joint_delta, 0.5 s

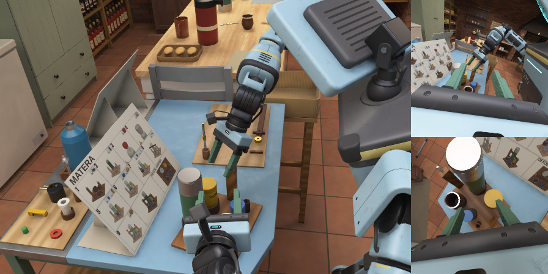R joints 139 28 -114 116 -97 47 45, 487 -29 203, 34 36 -87, 73 -68 1, 70. L joints 42 52 17 117 -49 75 -36, 407 281 384, 20 -98 -7, -98 -21 5, 57. Torso joints 431. Base. Camera 254 812 909, 25 -78 -57, -96 -25 -8

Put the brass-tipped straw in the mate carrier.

R522677474481599514270484 L502501499501500499501500
